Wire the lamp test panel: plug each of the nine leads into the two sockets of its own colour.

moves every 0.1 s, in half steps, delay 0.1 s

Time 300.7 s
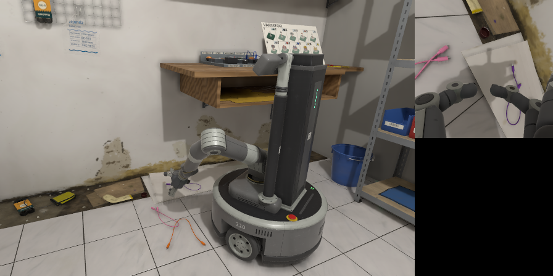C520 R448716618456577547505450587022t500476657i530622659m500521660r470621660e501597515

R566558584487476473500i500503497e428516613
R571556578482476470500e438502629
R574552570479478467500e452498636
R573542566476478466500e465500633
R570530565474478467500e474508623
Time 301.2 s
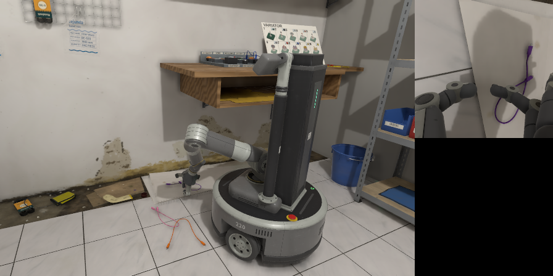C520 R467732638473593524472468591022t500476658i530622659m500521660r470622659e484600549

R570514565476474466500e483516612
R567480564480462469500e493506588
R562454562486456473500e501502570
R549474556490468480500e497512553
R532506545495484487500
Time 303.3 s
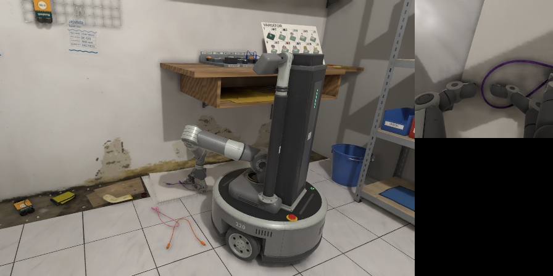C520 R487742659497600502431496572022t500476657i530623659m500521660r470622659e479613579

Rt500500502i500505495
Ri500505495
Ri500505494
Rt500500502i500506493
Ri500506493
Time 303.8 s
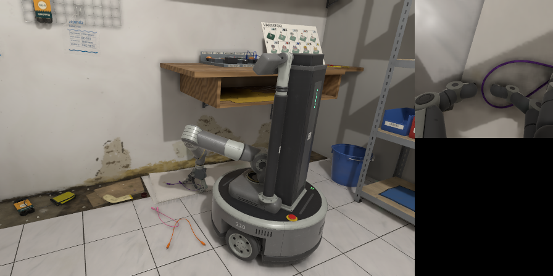C520 R487742659497600502431496572021t500476657i530624657m500521660r470622659e479613579

Ri500507492
Ri500506492
Ri500504496
Ri500502498
Rt500504501i500499501m500495500r500503497
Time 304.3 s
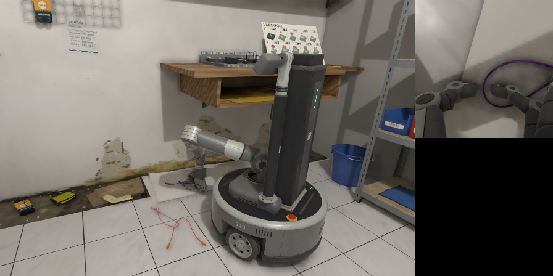C520 R487742659497600502431497572021t500477658i530626656m500521660r470622659e479613579

Rt500504500
Rt500504500
Rt500504500m500495500r500503497
Rm500495500
hold
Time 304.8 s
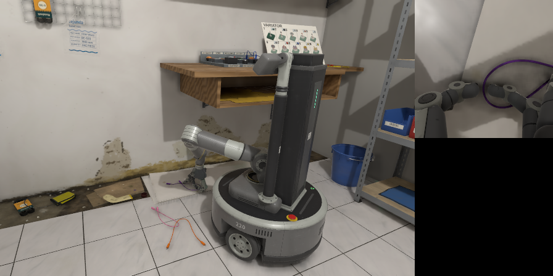C520 R487742659497600502431496572011t500480657i530623658m500515660r470621660e479613579

Rt500503501m500495500
Rt500503501m500495500
Rt500503501m500495500
Rt500504500m500495500
Rt500504500m500495500
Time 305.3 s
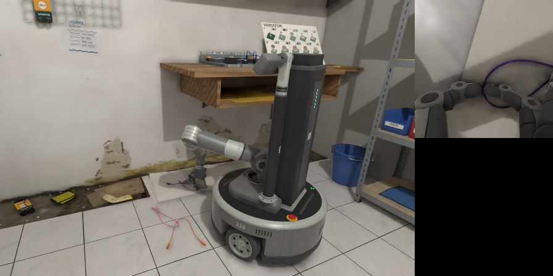C520 R487742659497600502431496572001t500484657i530623658m500508660r470621660e479613579

Rt500504500m500495500
R500500500t500504501
R500496500t500504501
R500488500t500505500m500499499
R500482500t500506499e500494489
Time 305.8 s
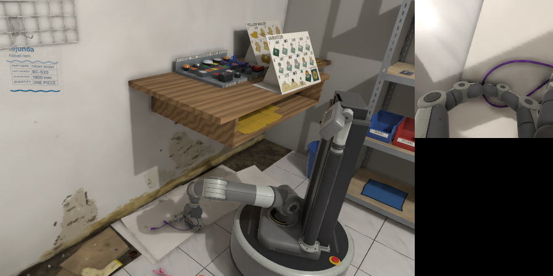C527 R496837607496600501409496541000t500487659i530623658m500506662r470621660e519707530

R500476500t500501499m500496498
R500472500t500502497i500500499m500493496r500502498
R500476498t500504496i500496503m500489494r500498501
Ri500492506m500489494r500494505
Ri500492506r500493505
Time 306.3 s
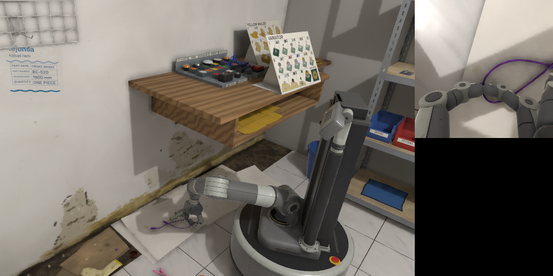C527 R496831607496600501409496541000t500488659i530620662m500506661r470619662e521704529

Ri500495504r500495504
Ri500498501r500495503
R498488496t500508495i500501499m500486491r500495503
R498470484500502502500t500510494i500501499m500484489
R493466466502514508500r500494503
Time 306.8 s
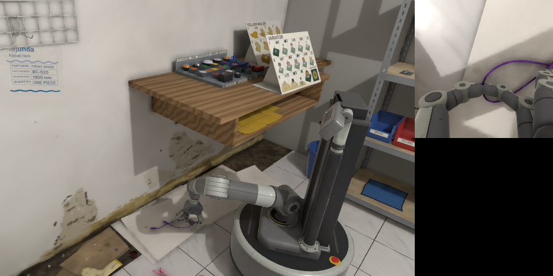C527 R496830607496600501409496541000t500488659i530606672m500506661r470609669e521703528

R481480446502534514500i500503498r500494504
R473484433502544520500r500493504e537466443
R469470431503540526500r500494503e549460433
R467456435505530528500r500498501e557452433
R467448441507522528500r500498501e561452437
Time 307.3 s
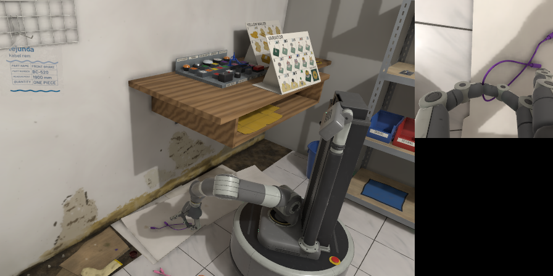C527 R490820590479597507429479567000t500488659i530605673m500506661r470599675e535690511

R467444445507518528500r500498501e565458439
R465446445507516530500r500498501e567466439
R465448445507514528500e565474443
R465446445505512528500r500499500e567478443
R467444443503512526500e569484447
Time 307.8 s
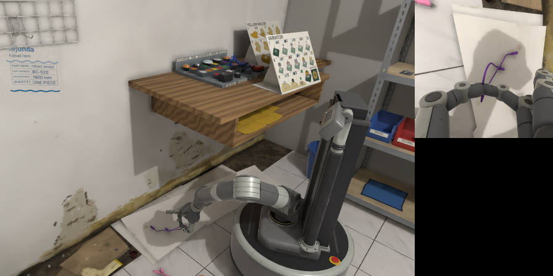C527 R480805575455587519450458575000t500488659i530605672m500506661r470598675e553681496

R471444441501514526500r500499500e571486451
R473446439500516524500r500498501e569480463
R475444439498516520500e566462487
R481444440498514518500e564454501
R485444438496514516500r500499500e562448517
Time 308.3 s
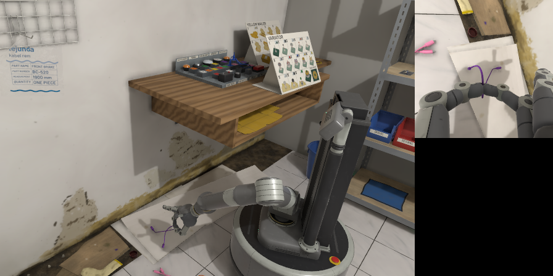C527 R473791560441577526470450581000t500488659i530605672m500506661r470596676e569675489

R487442438494514512500e557440533
R489442438492512510500e549438547
R493442438490512508500e543438559
R495440438490512504500e537440571
R495442436490512502500e529448573
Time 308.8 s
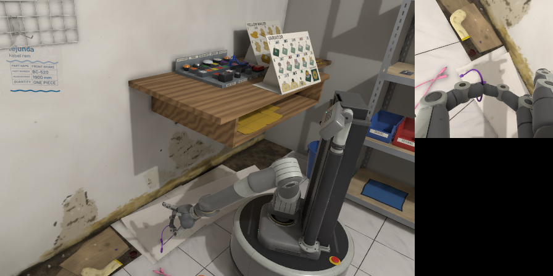C527 R470773541437572529487454588000t500488659i530605672m500506661r470595676e586655504

R497450432488512500500e521460562
R501454428488510498500e515470552
R503454428488510498500e511478542
R506458426488510496500
R508460424488508492500
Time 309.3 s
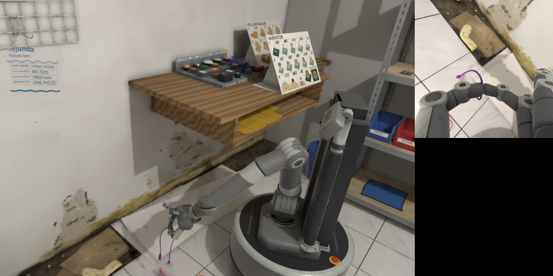C527 R471760523440575528496463593000t500488659i530605672m500506661r470595676e590648516

R510464424486506490500
R514468422486504488500
R520480424484502486500
R527496429478500486500
R523504434476498486500
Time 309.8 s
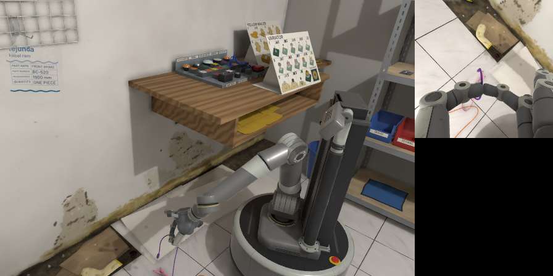C527 R475751502450584521498475597000t500488659i530605672m500506661r470595676e590646521

R511506438480496488500
R501504454486498492500
R498502480492498496500
hold
hold
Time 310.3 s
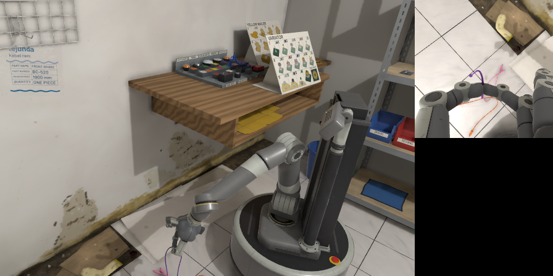C527 R478752488458590507495490599000t500488659i530605672m500506661r470595676e588646522

R500500500
hold
hold
hold
hold
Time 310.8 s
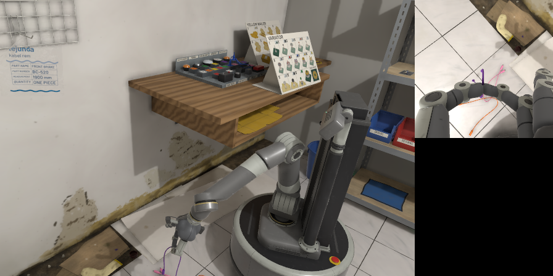C527 R478752488458590506495491599000t500488659i530605672m500506661r470595676e588646522

R500496500
R500490500e500492498
R500482500e500484496
R500476500e500476498
R500472500e498470498
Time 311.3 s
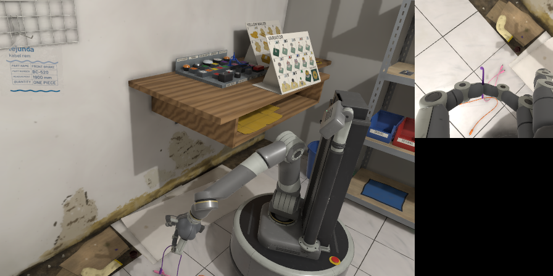C527 R478750488458590506495491599000t500488659i530605672m500506661r470595676e588644522

R500464500500502500500e498464498
R500458500e500460500
R500452502e502458504
R500450502e502458504
R500452500e502458502
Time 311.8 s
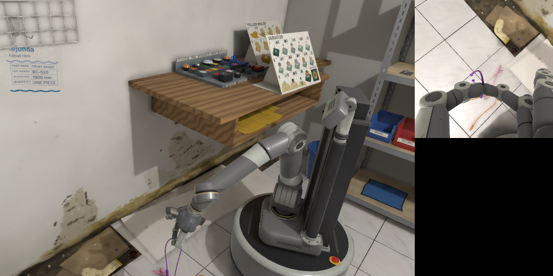C527 R478739488458590506495491599000t500488659i530605672m500506661r470595676e588634522

R500460500e500460500
R500462500e498460500
R500462500e500460500
R500458500e500460500
R500458500e500460500
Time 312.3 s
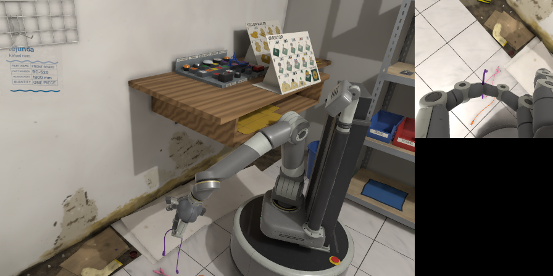C527 R478726488458590506495491599000t500488659i530605672m500506661r470595676e588620522

R500460500e500460500
R500460500e500460500
R500460500e500460500
R500462500e500460498
R500460500e500460500
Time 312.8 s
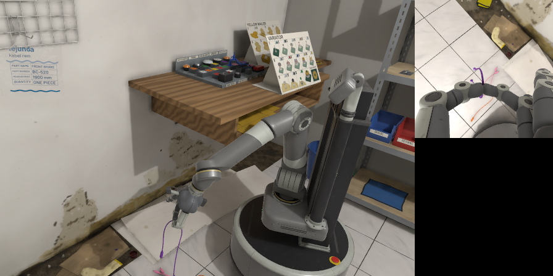C527 R478715488458590506495491599000t500488659i530605672m500506661r470595676e588609522

R500460500e500460500
R500460500e500460500
R502462500e500460500
R500458500e500460500
R500458500e500460500
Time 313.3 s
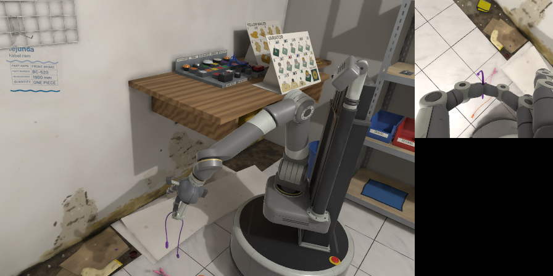C527 R478704488458590507495491599000t500488659i530605672m500506661r470595676e588598522

R500460500e500460500
R500460500e500460500
R500460500e500460500
R500460502e500460500
R500462502e500460500
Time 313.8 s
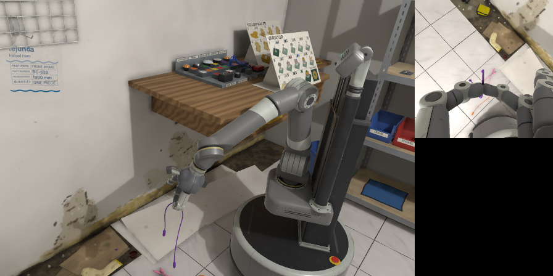C527 R478692488458590506495491599000t500488659i530605672m500506661r470595676e588587522

R500460500e500460500
R500460500e500460500
R500460500e500460500
R500458500e500460500
R500460500e500460498
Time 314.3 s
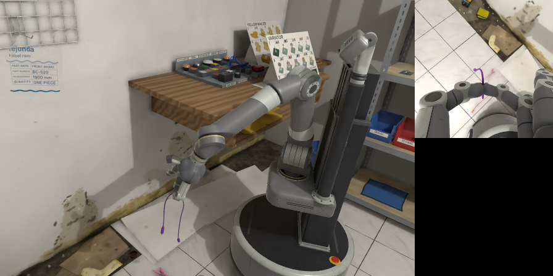C527 R478682488458590506495491599000t500488659i530605672m500506661r470595676e588578522

R500458500e500460500
R500460500e500460500
R500460500e500460500
R502462500e500460500
R500462500e500460500
